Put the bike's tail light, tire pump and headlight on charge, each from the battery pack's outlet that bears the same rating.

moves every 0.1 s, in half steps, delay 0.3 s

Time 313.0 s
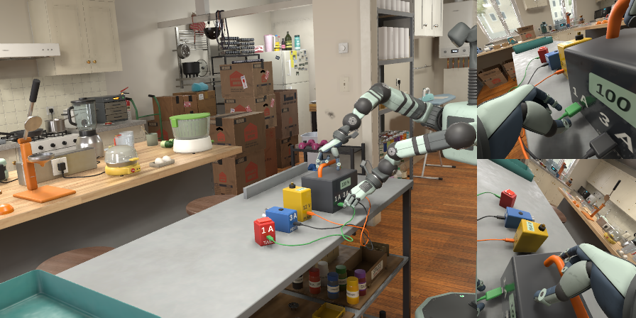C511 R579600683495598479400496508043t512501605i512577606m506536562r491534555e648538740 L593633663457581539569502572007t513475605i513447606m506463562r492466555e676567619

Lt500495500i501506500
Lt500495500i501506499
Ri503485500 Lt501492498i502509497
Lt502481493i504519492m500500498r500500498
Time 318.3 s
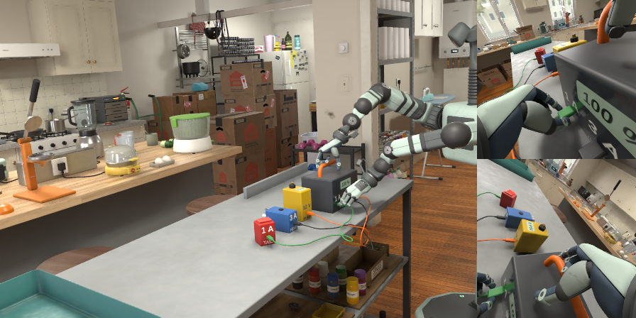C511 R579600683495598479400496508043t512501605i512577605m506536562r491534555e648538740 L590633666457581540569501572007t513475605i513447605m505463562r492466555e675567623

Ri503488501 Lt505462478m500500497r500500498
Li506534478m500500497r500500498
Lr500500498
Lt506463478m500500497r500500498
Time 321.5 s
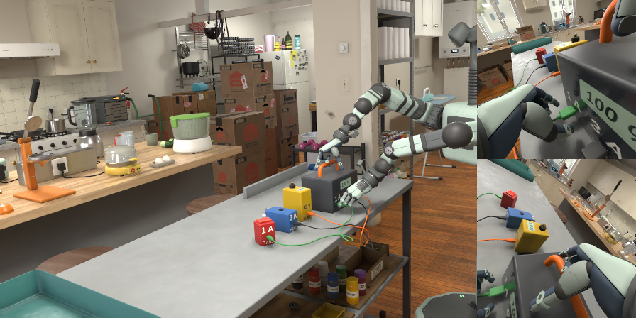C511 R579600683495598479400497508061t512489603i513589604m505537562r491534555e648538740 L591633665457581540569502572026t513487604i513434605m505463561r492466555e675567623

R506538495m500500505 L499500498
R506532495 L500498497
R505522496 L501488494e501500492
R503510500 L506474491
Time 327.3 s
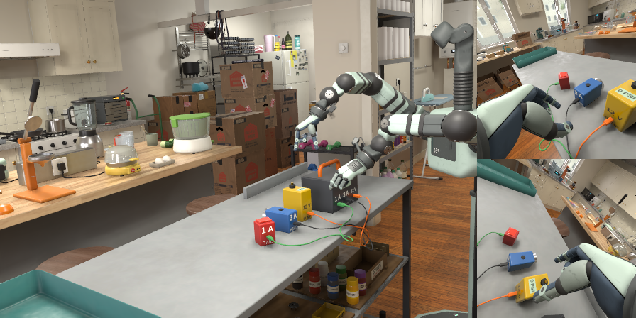C511 R554575653501597477400500498049t513497605i513579607m505536562r491534555e628526711 L576605620461581544576501565014t513480604i513442605m505463562r491466555e654552566

R494544502494464499500 L510508483
R494544502494464499500 L507504493
R492546503496466498500
R492544503496466498500
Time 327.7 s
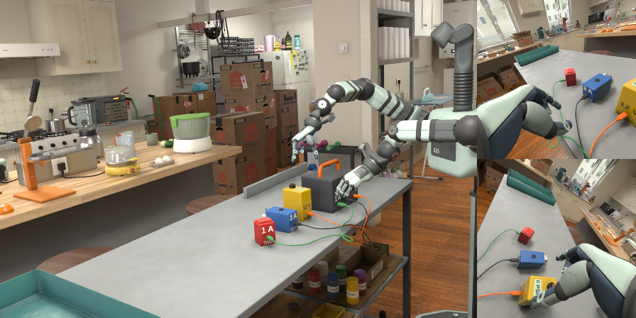C511 R552586653508596475404500472055t513493604i513584605m505537562r491534555e623533719 L578608613461581544576501565017t513481604i513440605m505463563r491466556e658554560

R496540501495470496500
R496534501496474498500 L503498500
R498522501497482500500 L503498500
R501514502497488500500
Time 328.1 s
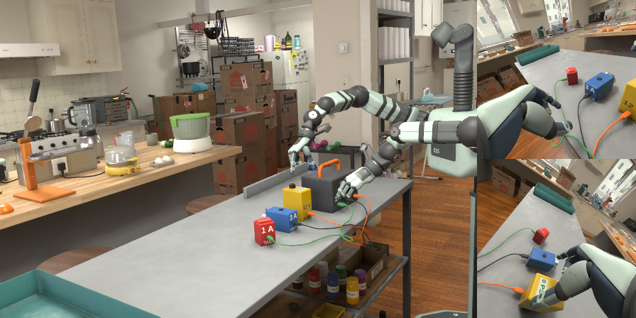C511 R550595653516596475414501449056t513493604i513586605m505537562r491534555e620540721 L578609613461581544576501565017t513482604i513440605m505463563r491466556e659554560

hold
hold
hold
hold
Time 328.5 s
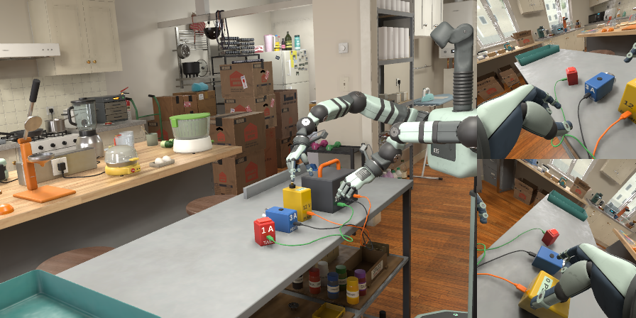C511 R549599653519595475420500440056t513493604i513586605m505537562r491534555e618544720 L578608613461581544576501565017t513482604i513440605m505463563r491466556e659554560

hold
R502498499
hold
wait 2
R504510499 L493504515
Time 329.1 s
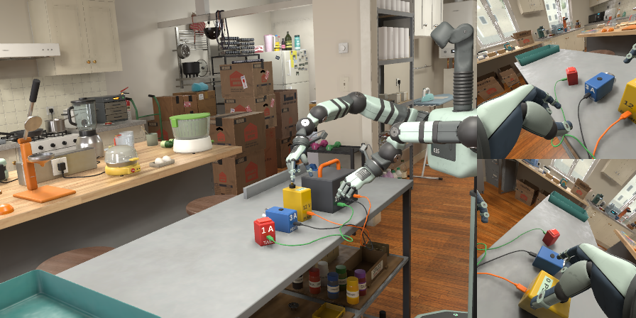C511 R549599653518595475420500440056t513493604i513586605m505537562r491534555e618544720 L578608613461581544576501565017t513482604i513440605m505463563r491466556e659554560

R504522499 L485512531503498500500
R503536500 L474520549504498502500
R503544500 L467526563505498504500e451522548
R503548500 L464528570505498504500e448530555
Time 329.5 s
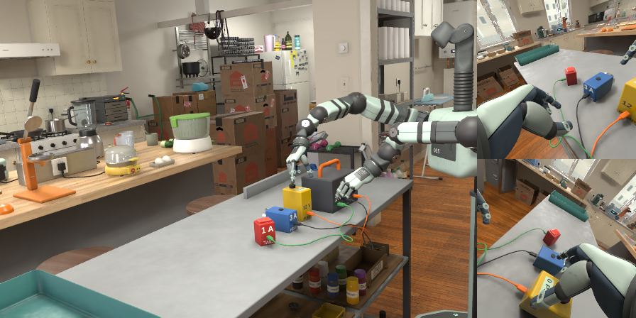C511 R550603652518595475420500440056t513493604i513586605m505537562r491534555e618545720 L576610617461580544575500566017t513482604i513440605m505463563r491466556e656554562

R503546500 L465528567505496504500
R503542500 L465528565
R504536499 L469530559502498503500
R504532502 L476534545502498503500
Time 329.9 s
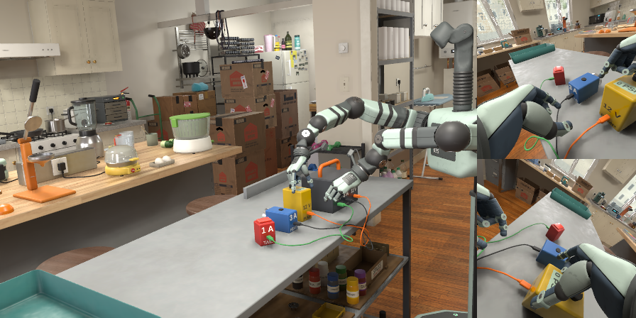C511 R549613652519595475420500440056t513493604i513586605m505537562r491534555e616550720 L567617632458578546574500567017t513482604i513440605m505463563r491466556e646559574

R507538503 L481536528
R506544501 L485530513
R506548501 L489520505
R507550503r501500501 L493510500
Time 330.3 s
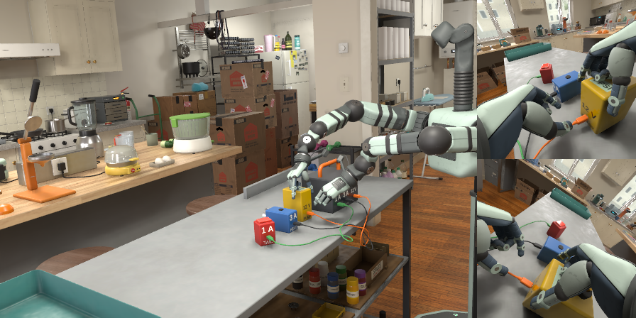C511 R549615652515595474420497440056t513493604i513586605m505537562r491534555e615552721 L563623640456577547573500568017t513482604i513440605m505463563r491466556e639564584

Rt500502501r501500502
Rm500500501
Rt500504501
Rr500501502
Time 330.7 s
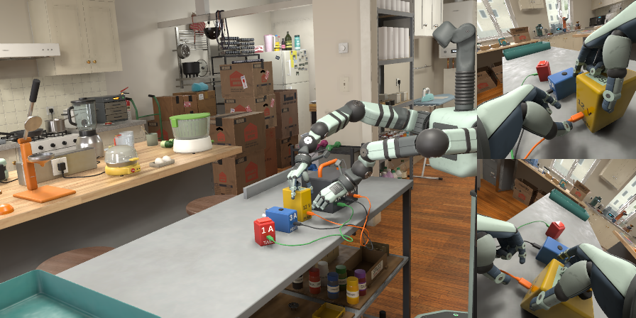C511 R549615652513596474420495440058t513491603i513586605m505537562r492533555e615553720 L562626641456577547573500568017t513482604i513440605m505463563r491466556e639565585

Rt500506501r500502502
Rt500505501 L494502499
Rt500505501 L492504499
L492504499
Rt500504501
Rt500504501
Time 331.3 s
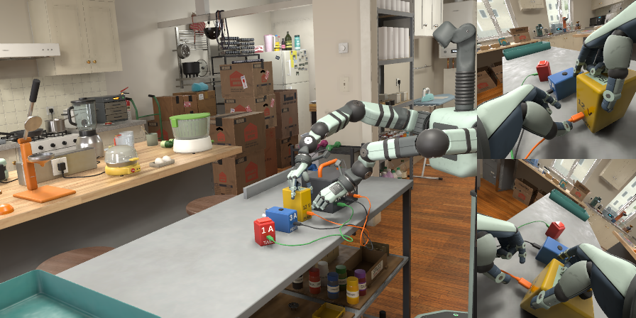C511 R549615652512596475420495440055t513493604i513586605m505537562r491533555e615553720 L561626641456577547573500568017t513482604i513440605m505463563r491466556e639565585

Rt500505501r501502502
Rt500504501i500499500
R508548504t500503501i500496500r500500501 L494506502
Rt500501500i500495500 L490510507
R508546504i500495500 L487516512
R507544503i500494500 L485520516
Ri500494500 L485522516
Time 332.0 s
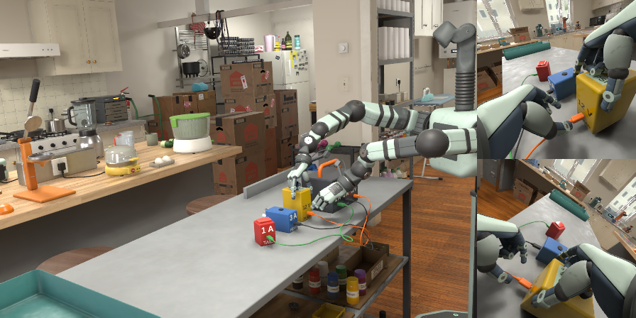C511 R549615652513596475420495440053t513494604i513582605m505537562r492534556e615553720 L561626641456577547573500568017t513482604i513440605m505463563r491466556e638566586

Ri500494500r500501500 L489522515
R508542504i500494500 L491520511
Ri500494500 L491518509
Ri500495500 L492512503
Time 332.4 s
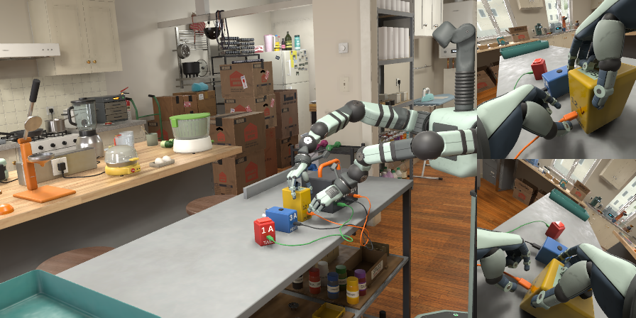C511 R548615651513596475420495440049t513494604i513574605m505536562r491533555e615553720 L558631645456577547573500568017t513482604i513440605m505463563r491466556e636569591

Ri500495500 L496508501
Ri500495500
Ri500495500
Rt500504501i500499500
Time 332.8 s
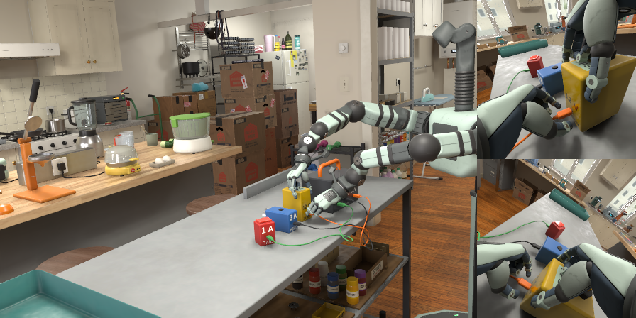C511 R548615651513596475420495440045t513494604i513567605m505536562r491534555e615553720 L557633646456577547573500568017t513482604i513440605m505463563r491466556e636570592

Rt500522502i501483497m500500499r501500499
Rt501539499i504469490m500500497r501500498
Rt503549493i506461483
Rm500500497r500500497
Rm500500497 Lt500496500i500504500
L497500500t500495500i500505500
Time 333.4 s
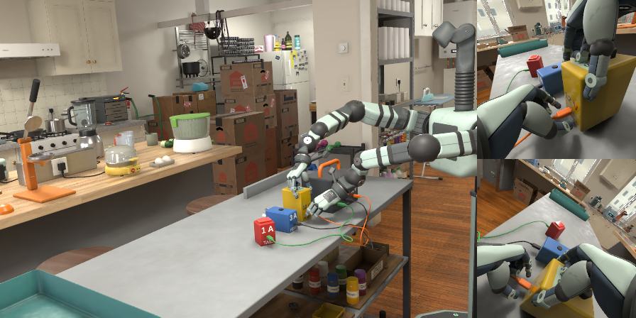C511 R548615651513596475420495440040t513497604i513563605m505537559r491534554e615553720 L557633646456577547573500568017t513482604i513440605m505463563r491466556e636570592

Rt502547493m500500497r501500497 Lt500495500i500505500
L497500500t500496500i500505500
Lt500496500i500505500
Rm500500498r500500498 Li500506500
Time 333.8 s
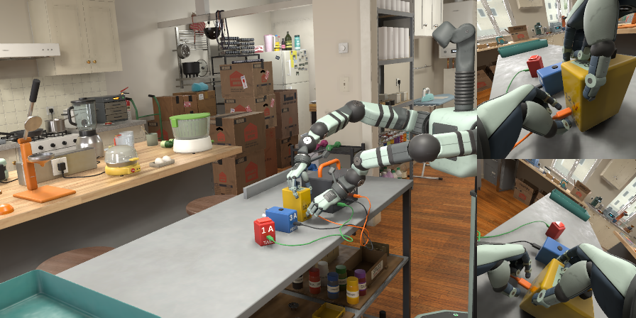C511 R548615651513596475420495440041t513497604i513563605m505537556r491535553e615553720 L557633646456577547573500568010t513477604i513445606m505463563r491466556e636570592

Lt500496500i500506500
Lt500496500i501506500
Rm500501499r501500498 Lt500496500i500501499
Lt501492497i502511496m500500499r500500499
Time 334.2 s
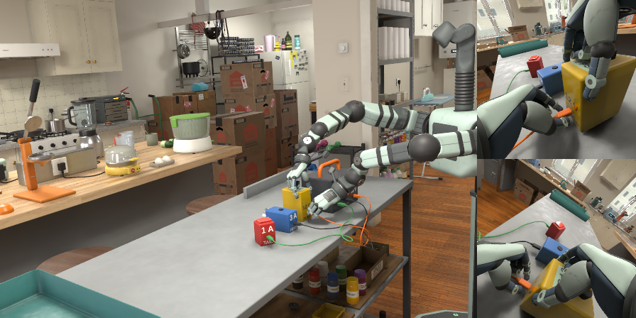C511 R548615651513596475420495440041t513497604i513563605m505537554r491535553e615553720 L557633646456577547573500568003t513473604i513450606m505463563r491466556e636570592

L497502500t503477490i505525488m500500497r500500497
Lt505466480i508536477
Lt505463478i508536475m500500497r500500497
Lm500500497
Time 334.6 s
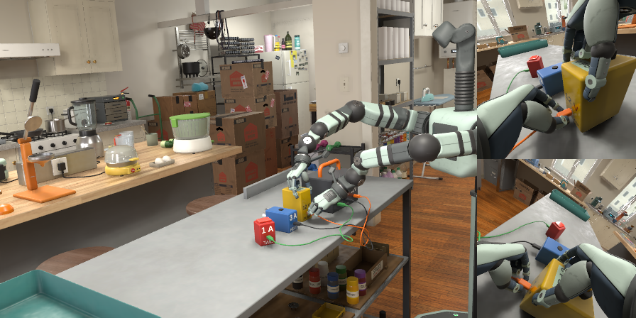C511 R548615651513596475420495440041t513497604i513563605m505538553r491536553e615553720 L557633646456577547573500568000t513471604i513453605m505463561r491466554e636570592

Lt505464478i508536474r500500498
Lm500500497r500500498
Lr500500498
L501502502
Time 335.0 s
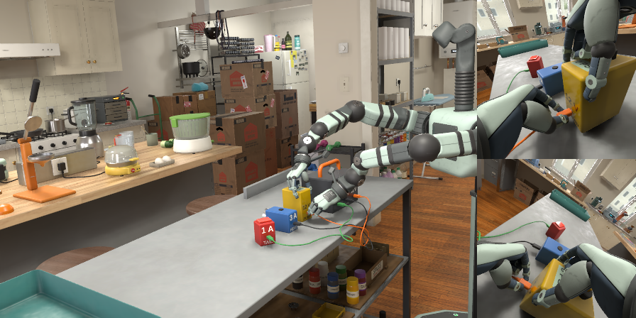C511 R548615651513596475420495440041t513497604i513563605m505538553r491536553e615553720 L557633646456577547573500568000t513470604i514453605m505463558r492466551e636570592

Lm500500498r500499498
hold
hold
R510542503 L498502504502500499500m500499498r500499498
L497502507502498499500
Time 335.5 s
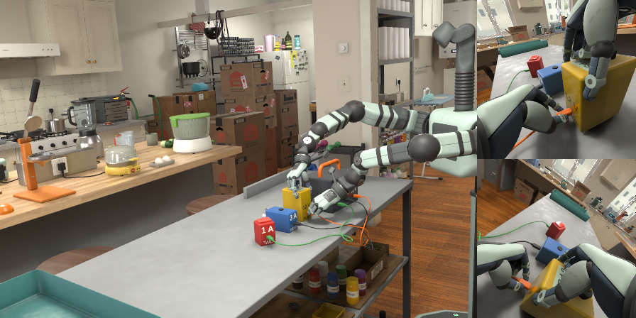C511 R548615651513596475420495440041t513497604i513563605m505538553r491536553e615553720 L557633646456577547573500568000t513470604i514453605m505463555r491465549e636570592

R511542502 L495502511502498499500
L492502513503498498500
R513542501 L492502516
L493502517503498498500
L493502517
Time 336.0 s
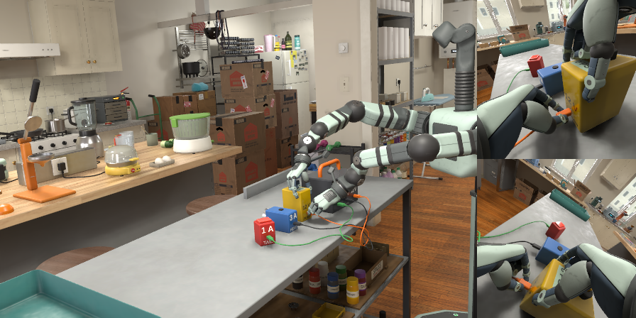C511 R548615651513596475420495440041t512497604i513563605m505538553r491536553e615553720 L557633646456577546572499570000t512469603i514452605m505462553r491464547e636570594

L493502517
Lt510467480i509538474r500499500
hold
hold
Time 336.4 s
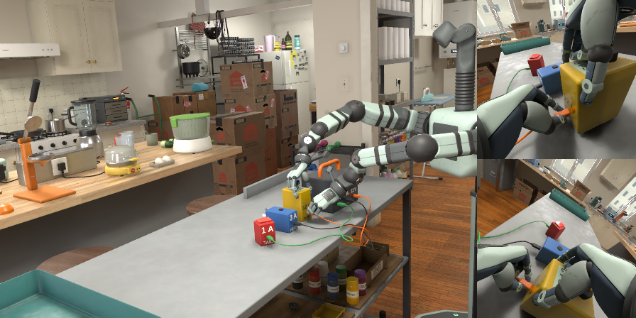C511 R548615651513596475420495440041t512497604i513563605m505538553r491536553e615553720 L556633647456577546570498571000t509468603i513451606m505462553r491464547e635570595

L495504514
L497504510
L497502507501504502500
R511542502 L498502504498506501500
R510542503 L500502500
L502502499500504503500
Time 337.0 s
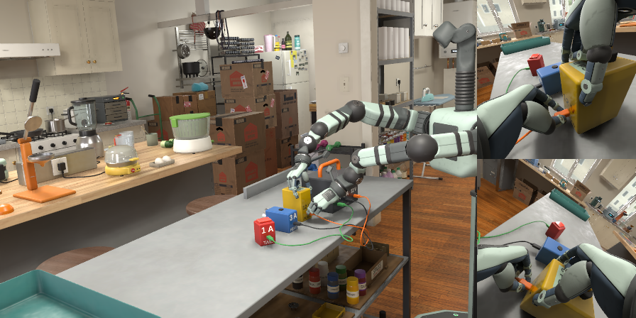C511 R548615651513596475420495440041t512497604i513563605m505538553r491536553e615553720 L556633647456577547571498571000t510468603i513451606m505462553r491464547e635570595

R508542504 L500502497
L501502494
R509542506 L501502494500502500500
hold
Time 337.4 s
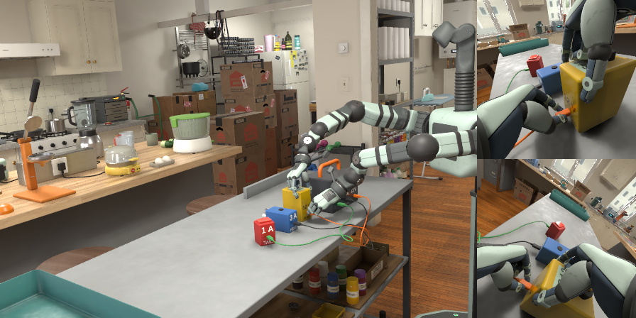C511 R548615651513596475420495440041t513497604i513563605m505538553r491536553e615553720 L557633647456576547573500569000t512469603i513451606m505462553r491464547e636570593

hold
Rt501536498i504470490r500500498 Lt505474487i507531482
Rt500512501i501489498r500500499 L499500498t502490497i502512496
Rt500499500i501500500r500499500 Lt499500500i500499500
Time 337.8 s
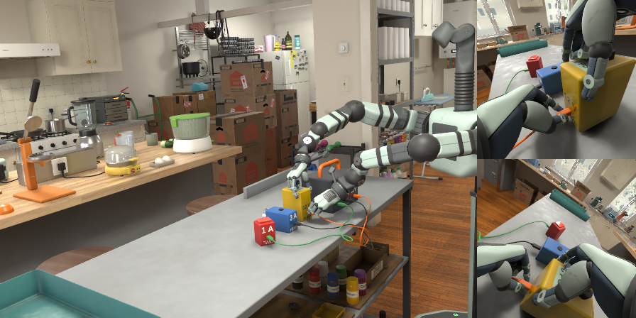C511 R548615651513596475420495440041t513497604i513563605m505538553r491536553e615553720 L557633647456576548573500568000t514469603i513451606m505462553r491464547e636570592

Ri501501500r500500501 L498500501
Ri500501500 Lt500500499i500499499
Rt500501501i500501500r500501500 Lt500500499
Rt500499501i500503500 L497502500t501503500i500498500
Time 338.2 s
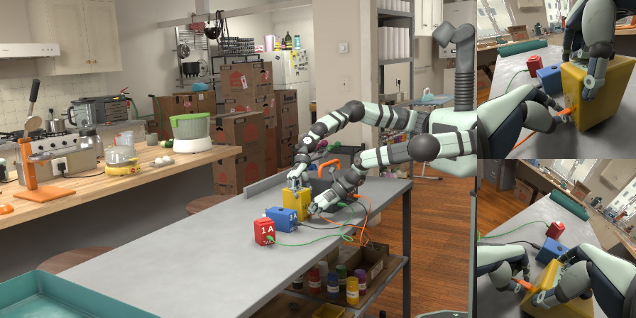C511 R548615651513596475420495440045t513494604i513564605m505538553r491535552e615553720 L557633647456576547573500568002t513471604i513450606m505462553r491464547e636570593

Rt500496500i500509500m500499502r501500501 Lt500507500i499494500m500501502r500501502
R508534501t500498499i500515500m500498504 L499494498t500510501i499491500m500501503r500502505
R506526501i500517500m500498506r501499502 L500482497t499511501i499490500m500501506r500502505
R504514499i500514498m500500508r501499503 L504468492t500510501i500491500m500500504r500501505e505486486
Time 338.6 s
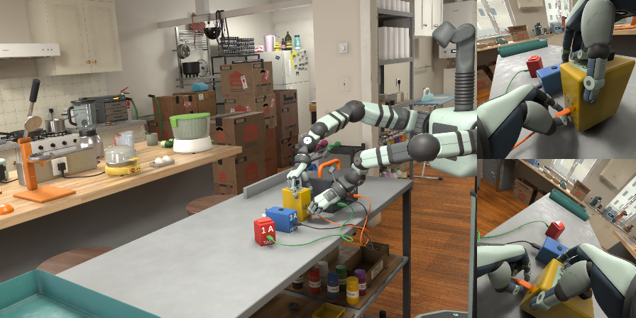C511 R548615652513596475420495440051t513489603i513567605m505538553r491536552e615553720 L557633647456576547573500568005t513472603i513447606m505462553r491464547e636570593

R503500500m500501507 L509460489m500500505r500501504e506484481
R503482500t500501501m500501506r501500504 L517452483m500500504
R503462500m500501501r500500504 L526444478t500501500
R504444499m500500499r500500501 L540442471r500500501
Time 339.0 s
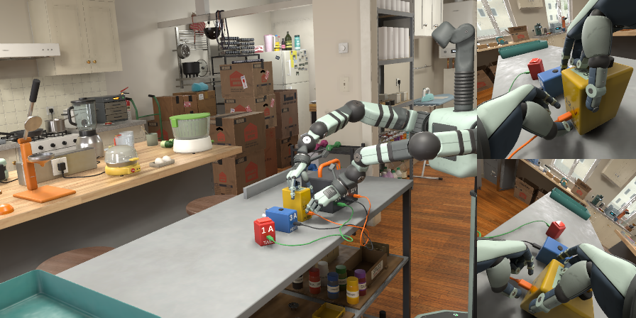C511 R548615651516596476420498440060t513489603i513587604m505536561r492534554e615552719 L557628646456576547573500568023t513485605i512436606m505463559r492466553e637567590

R507438500m500500498r499500499 L549442465
R504436499 L553442461
R502434499r500500499 L552444460499500498500
R506432498r500500499 L544452466
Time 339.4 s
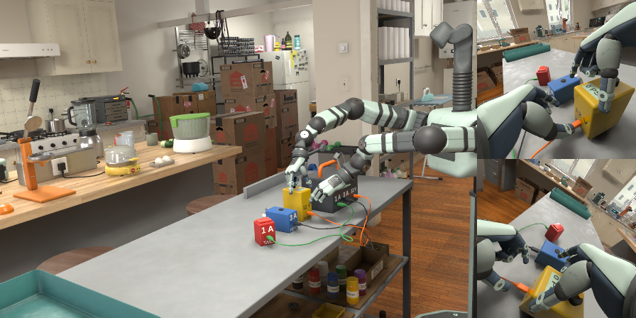C511 R548606651518595475420500440061t513489603i513589604m505537563r492534557e617547718 L564616640456576547573500568025t513487605i513434606m505463562r492466555e641559582

R511430495e510480483 L536462474e522486472
R519430489 L524480485
R527436483 L509494496
R527448483
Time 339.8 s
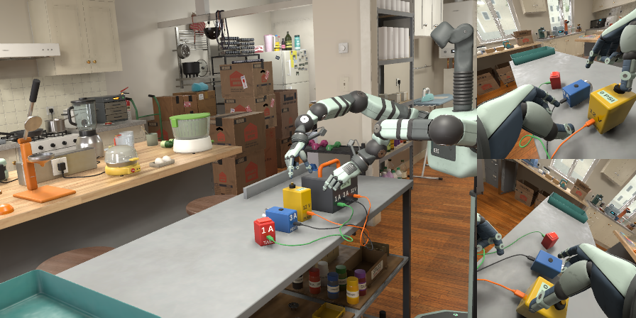C511 R549592651518595475420500440060t513490603i513589604m505537563r492534556e620540716 L574605632456577547573500568025t513487605i513434606m505463562r492466555e648553573

R521462488
R513480493
hold
hold
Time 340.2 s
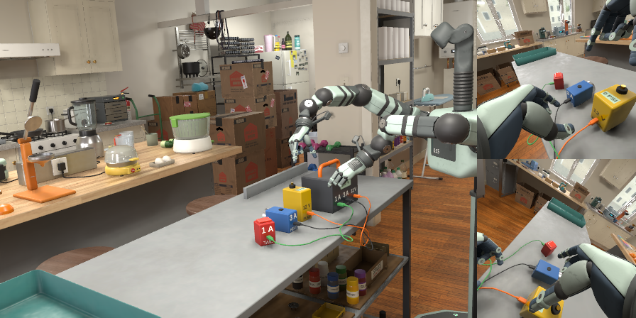C511 R553579647518595475420500440060t513490603i513589604m505537563r492534556e623534714 L575603631457577547573500568025t513487605i513434606m505463562r492466555e648552573

hold
hold
hold
R503498500 L507496503
L508496501
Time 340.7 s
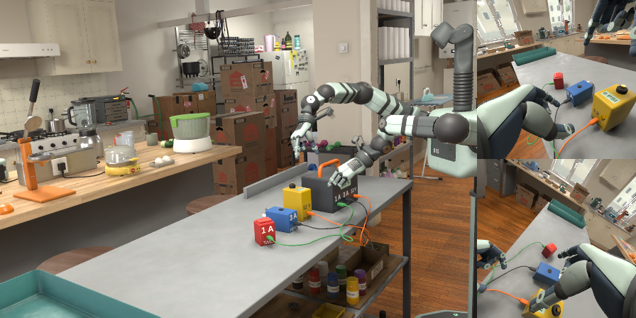C511 R554578647518595475420500440060t513490603i513589604m505537563r492534556e623534714 L575603631457577547573500568025t513487605i513434606m505463562r492466555e648552573

hold
hold
hold
hold
hold
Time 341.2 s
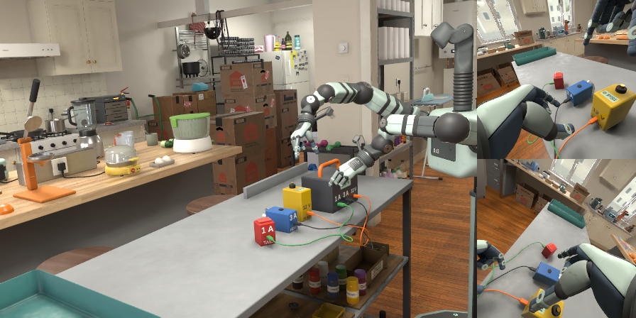C511 R554577647518595475420500440060t513490603i513589604m505537563r492534556e623534714 L576603631457577547573500568025t513487605i513434606m505463562r492466555e648552572

hold
hold
hold
hold
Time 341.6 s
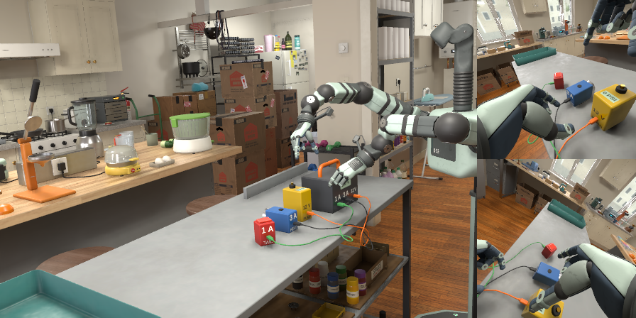C511 R554577647518595475420500440060t513490603i513589604m505537563r492534556e623534714 L576603631457577547573500568025t513487605i513434606m505463562r492466555e648552572

hold
hold
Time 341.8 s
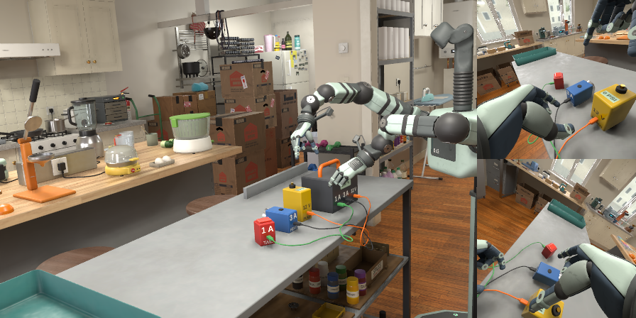C511 R554577647518595475420500440060t513490603i513589604m505537563r492534556e623534714 L576603631457577547573500568025t513487605i513434606m505463562r492466555e648552572

hold
hold
hold
hold
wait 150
done
